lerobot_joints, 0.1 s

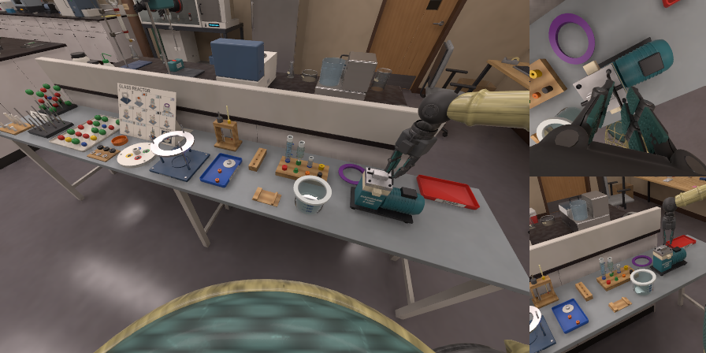R joints 154 60 16 113 -70 -69 -87, 628 -473 221, 0 0 -100, -89 -46 0, 24. Torso joints 625. Base. Head 0 46. Camera 131 -2 694, 70 0 -72, 0 -100 0
{"j1.pos": 153.9, "j2.pos": 60.4, "j3.pos": 16.1, "j4.pos": 113.1, "j5.pos": -69.5, "j6.pos": -68.5, "j7.pos": -87.5, "grip.pos": 21, "t1.pos": 624.6, "forward.pos": 0.0, "left.pos": 0.0, "turn_left.pos": 0.0, "pan.pos": 0.1, "tilt.pos": 45.9}

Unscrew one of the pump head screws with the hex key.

{"j1.pos": 155.2, "j2.pos": 57.9, "j3.pos": 13.1, "j4.pos": 113.1, "j5.pos": -67.4, "j6.pos": -66.0, "j7.pos": -62.4, "grip.pos": 21, "t1.pos": 624.2, "forward.pos": 0.0, "left.pos": 0.0, "turn_left.pos": 0.0, "pan.pos": 0.1, "tilt.pos": 45.9}
